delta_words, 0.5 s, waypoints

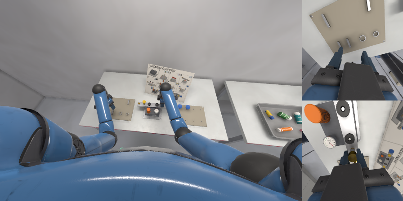R 95 763 423, 0 100 0, 10 0 100, 25. L -338 751 397, 0 100 0, 81 0 -58, 59. Base. Head 6 59. Camera 894, 0 86 51, 100 0 0

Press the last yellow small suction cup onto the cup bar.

R left 1 up 3 tipaway 0 open 37 L away 1 B500500500
